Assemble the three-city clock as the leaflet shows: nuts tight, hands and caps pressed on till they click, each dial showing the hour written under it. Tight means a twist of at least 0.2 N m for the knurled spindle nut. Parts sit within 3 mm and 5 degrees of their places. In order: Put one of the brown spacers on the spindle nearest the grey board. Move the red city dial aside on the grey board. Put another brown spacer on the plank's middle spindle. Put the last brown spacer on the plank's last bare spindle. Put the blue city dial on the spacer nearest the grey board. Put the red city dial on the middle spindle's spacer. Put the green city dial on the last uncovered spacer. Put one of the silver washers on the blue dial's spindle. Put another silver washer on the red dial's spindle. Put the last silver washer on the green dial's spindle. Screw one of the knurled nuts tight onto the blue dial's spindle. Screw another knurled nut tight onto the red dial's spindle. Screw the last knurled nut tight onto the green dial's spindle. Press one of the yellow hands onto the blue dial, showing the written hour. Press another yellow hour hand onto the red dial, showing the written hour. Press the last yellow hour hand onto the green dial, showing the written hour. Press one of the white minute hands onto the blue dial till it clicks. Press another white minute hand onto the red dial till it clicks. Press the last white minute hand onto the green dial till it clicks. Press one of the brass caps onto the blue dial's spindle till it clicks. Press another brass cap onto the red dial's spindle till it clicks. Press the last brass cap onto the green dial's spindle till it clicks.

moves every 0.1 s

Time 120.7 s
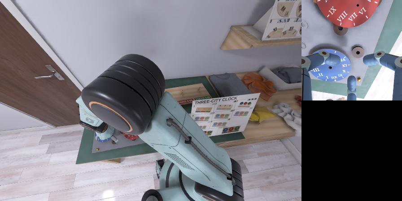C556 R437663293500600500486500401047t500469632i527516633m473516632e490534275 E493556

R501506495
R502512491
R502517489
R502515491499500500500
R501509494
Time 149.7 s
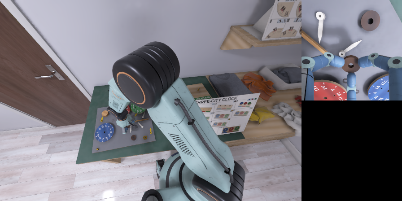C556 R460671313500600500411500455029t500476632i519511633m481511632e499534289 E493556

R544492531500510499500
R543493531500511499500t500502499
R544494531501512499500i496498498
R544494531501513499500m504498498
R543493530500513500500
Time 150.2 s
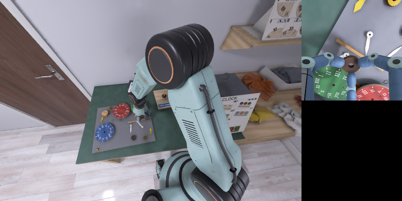C556 R485667330500600500403500475029t500476632i519511633m481511632e514530296 E493556

R544493531500513500500
R544494531501514499500i497499498m503499498
R543494531501514499500i496498498
R543493531500514499500m504498498
R543493531500514499500
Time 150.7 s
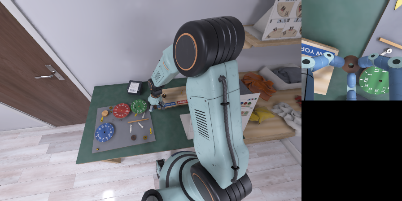C556 R509663348500600500400500501029t500476632i519511633m481510632e529529302 E493556

R544494530500514499500
R543493530501514500500
R543493531501514500500i497499499m503499499
R543493531500514499500
R544494531500514499500
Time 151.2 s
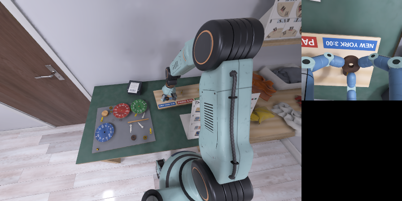C556 R533660364500600500404500528029t500477632i519511633m480510632e542531308 E493556

R543494531501513499500
R544493531501512499500
R544493530500512500500
R543494530500511500500
R538497528501510499500
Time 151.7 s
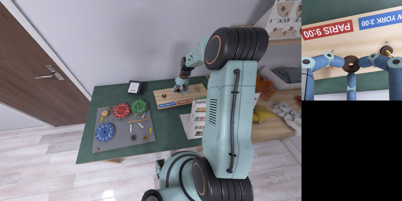C556 R557656381500600499413500550029t500477632i519511633m480511633e553537315 E493556

R533499524501509499500
R521504515501508500500i497498498
R509508507500508500500
R502507502500505499500
R500503500
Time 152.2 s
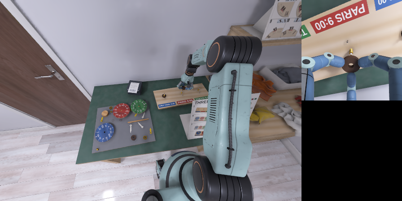C556 R567658388500600500421500562029t500477632i519511633m480511633e558544319 E493556

hold
hold
R500504501
R500510501
R500516501
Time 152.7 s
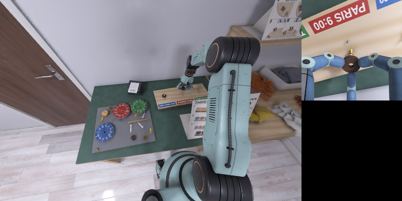C556 R567661389501600500421501562029t500477632i519511633m480511633e558545320 E493556

R500520500501500501500
R500518500
R501512500
R500505500
R500502500
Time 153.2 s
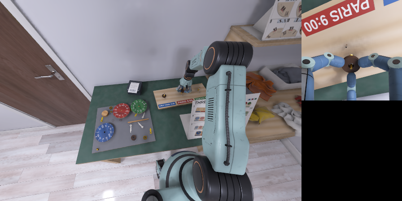C556 R567668389500600501421499562029t500477632i519511633m480511633e559549322 E493556

Rm504499498
hold
hold
R500502500m504498498
R500504500
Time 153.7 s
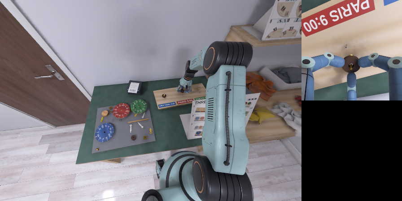C556 R567669389500600501421499562029t500477632i519511633m481511632e559549323 E493556

R500506500
R500506500m503499498
R500505500
R500505500
R500505500
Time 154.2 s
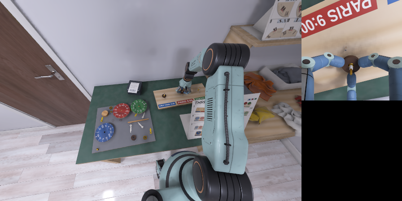C556 R567672389500600501421499562029t500477632i519511633m481511632e559551324 E493556

R500505500
R500505500
R500506500
R500506500
R500505500
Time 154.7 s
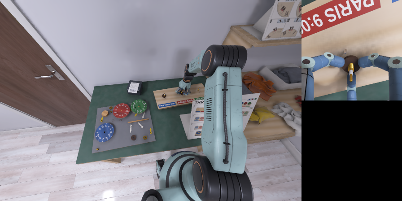C556 R567675389500600501421499562029t500477632i519511633m481511632e559553325 E493556

hold
R500501500
R500500500
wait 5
Rt500501500i499499500m501499500
Rt500501500i499500500m501500500
Rt500498500i502501500m498501500
Rt500495500i504502500m496502500
Rt500496500i505503500m496502500
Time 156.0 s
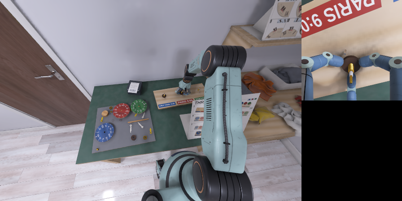C556 R567675389500600501421499562035t500473632i521512633m478512632e559553325 E493556

Rm497502500
hold
hold
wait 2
R500497500
R500492500
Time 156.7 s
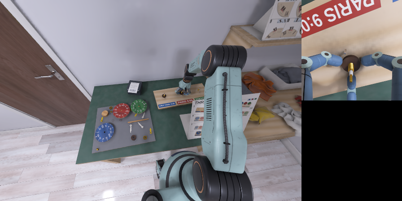C556 R567674389500600501421499562039t500472632i524514633m476513632e559553325 E493556

R499483499500499500500
R498472498499496500500
R490470490499493500500
R476477477500492500500
R466487468500490500500
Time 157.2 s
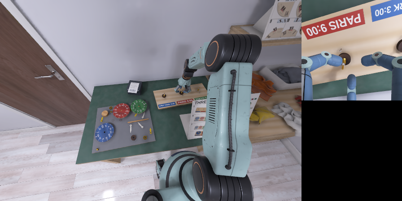C556 R560662382500600501415499553039t500472632i524514633m476513632e556542318 E493556

R462496463500488500500
R462501463499488500500
R462503463499487500500
R462503463499486500500
R462503464500485500500
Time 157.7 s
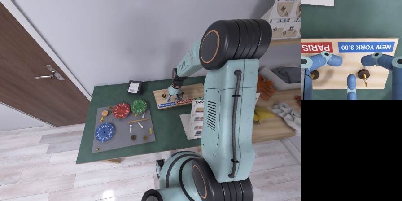C556 R539662362500600501405500530039t500472632i524514633m476513632e545531309 E493556

R462503464500485500500
R463503463499485500500
R463503463499484501500
R462503463499484501500
R462503463499484500500
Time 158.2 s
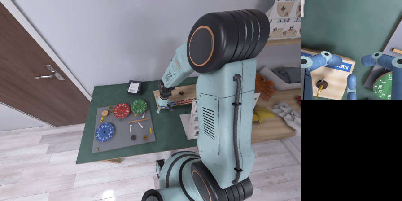C556 R518664341500600501400500500039t500472632i524514633m476513632e534526301 E493556

R462503464499484500500
R462503464499484501500
R463503464500483501500
R463504463500484500500
R462503463499485500500
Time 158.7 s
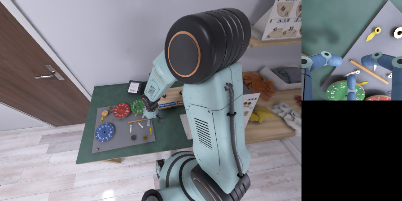C556 R497666321501600501405501470039t500472632i524514633m476513632e522524293 E493556

R462503463499485500500
R463503464499486501500
R462504464499486501500
R462504464499487501500
R465504466499488501500
